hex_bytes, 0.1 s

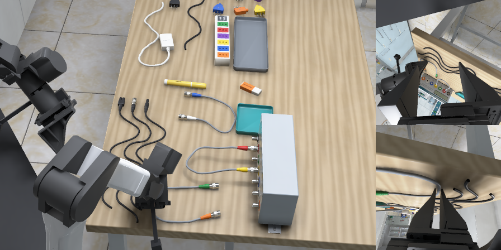R -55 1196 910, -2 77 63, -100 2 -5, 9. L -284 1114 1016, 57 73 -37, -13 53 84, 75. Camera 1210, 2 71 70, 100 -2 0

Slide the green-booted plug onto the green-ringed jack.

800800800800800800A5F800800800800800800000
